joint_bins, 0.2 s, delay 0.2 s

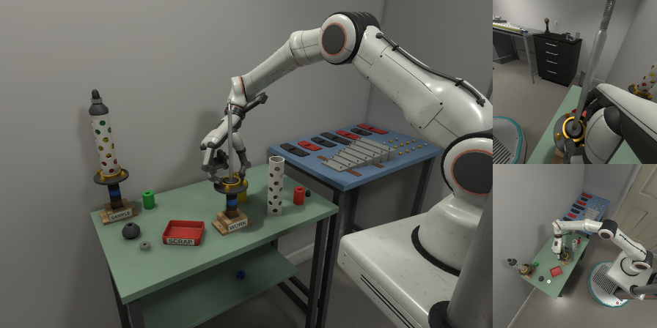R joints -15 54 65 6 101 -122, 574 275 887, -41 -11 -91, -21 98 -2, 36, tips 22 27 164, 21 106 165, 9 62 105, -14 57 94, -30 55 84. Torso joints 526. Base. Camera -230 553 1330, 84 -34 -42, -38 -93 0

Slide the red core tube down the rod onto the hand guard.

128 134 108 120 144 129 66 128 128 128 128 128 128 128 128 128 128 128 128 128 128 128 128 128 128 128
